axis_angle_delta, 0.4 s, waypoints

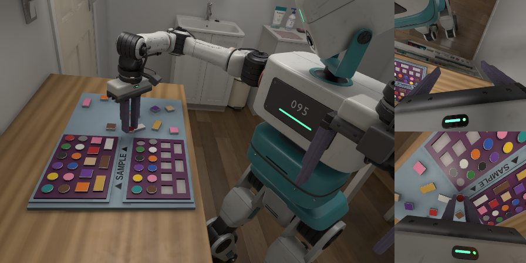R 427 -359 64, 1 -1 -100, 95 31 0, 25. L 320 220 264, 0 0 -100, 0 100 0, 128. Base. Camera 690 287 562, -53 -62 -58, -82 55 15

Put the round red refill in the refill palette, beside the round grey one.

right position: -1.9 3.9 -1.7; rotation: 0.80 0.60 0.01 0.6; gripper: 1.5
left position: 0.0 0.0 0.0
base: 0.0 0.0 0.0
